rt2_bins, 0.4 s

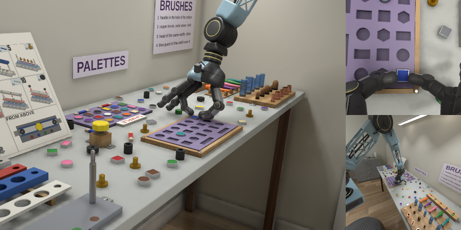R 644 -19 18, 17 32 -93, 94 -35 5, 17, tips 0 -22 158, 30 116 164, 0 18 160, -30 116 164. Camera 489 1177 375, 18 -94 -29, -98 -21 6

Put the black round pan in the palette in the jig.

0 142 118 145 119 132 124 213 128 126 128 128 133 123 128 131 128 128 133 123
